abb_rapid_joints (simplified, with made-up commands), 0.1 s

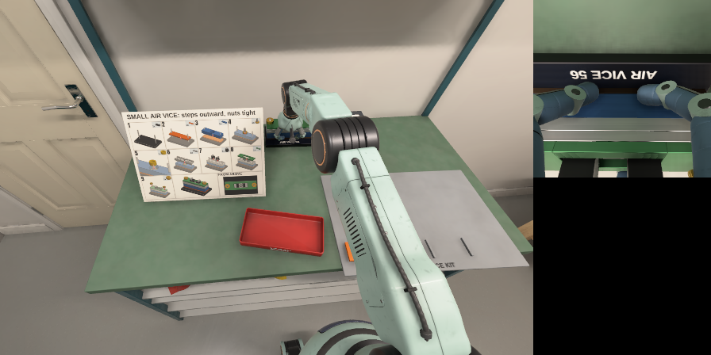R joints -5 67 41 -4 49 -51, 772 53 44, 32 -2 -95, 51 85 15, 62, tips 0 -33 144, 23 11 143, -49 33 146. Torso joints 315. Base. Head -5 52. Camera 48 204 700, 61 -5 -79, -9 -100 0
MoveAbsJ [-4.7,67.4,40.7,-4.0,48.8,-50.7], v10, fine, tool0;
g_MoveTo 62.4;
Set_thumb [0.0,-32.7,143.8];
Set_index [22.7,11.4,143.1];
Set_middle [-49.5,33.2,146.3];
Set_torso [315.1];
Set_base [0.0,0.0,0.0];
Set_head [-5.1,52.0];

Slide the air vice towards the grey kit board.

MoveAbsJ [-4.4,61.9,52.1,-4.3,42.8,-50.3], v500, fine, tool0;
g_MoveTo 67.0;
Set_thumb [0.0,-43.7,146.8];
Set_index [37.7,21.4,147.1];
Set_middle [-35.5,20.2,146.3];
Set_base [-0.2,0.0,0.0];
